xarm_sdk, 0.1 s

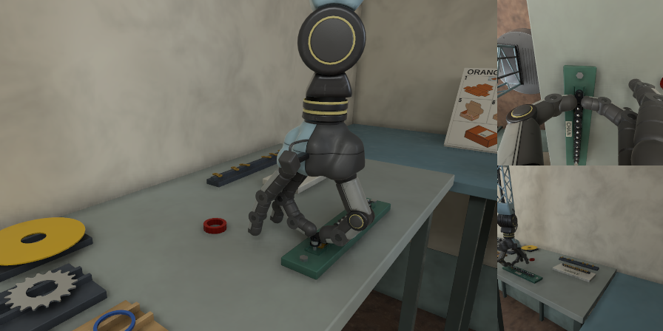R 476 95 896, 0 1 -100, 100 5 0, 6, tips 0 -18 158, 30 94 176, 0 12 160, -30 94 177. Camera 221 524 1159, 65 -70 -30, -74 -68 0
arm.set_servo_cartesian([475.7, 95.3, 895.5, 179.9, -0.4, 92.8])
arm.set_gripper_position(35)
arm.move_thumb(0.0, -17.7, 158.3)
arm.move_index(30.3, 94.3, 175.8)
arm.move_middle(0.0, 11.9, 160.3)
arm.move_ring(-30.3, 94.5, 176.7)

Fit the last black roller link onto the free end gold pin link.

arm.set_servo_cartesian([475.3, 95.3, 889.2, 177.0, 0.0, 93.6])
arm.set_gripper_position(19)
arm.move_thumb(0.0, -17.7, 157.8)
arm.move_index(30.3, 94.4, 175.7)
arm.move_middle(0.0, 11.4, 159.8)
arm.move_ring(-30.3, 94.4, 176.7)
